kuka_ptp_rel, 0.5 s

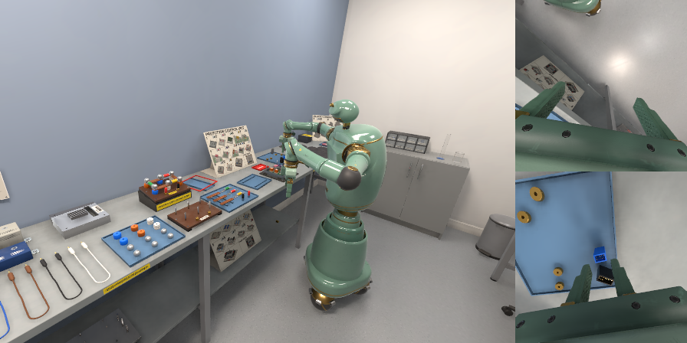R joints 71 87 -55 114 128 -114 0, 415 -447 86, 0 0 -100, -91 43 0, 32. L joints 101 72 -78 121 136 -122 92, 433 331 123, 1 0 -100, -1 100 0, 110. Torso joints 226. Base. Camera 535 1407 627, 4 -93 -37, -100 -7 7

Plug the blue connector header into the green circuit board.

R: PTP_REL {A1 -2.03, A2 0.47, A3 -1.14, A4 -0.18, A5 -3.36, A6 4.28, A7 -2.77}
L: PTP_REL {A1 0.03, A2 0.01, A3 0.00, A4 0.06, A5 0.02, A6 -0.01, A7 0.06}
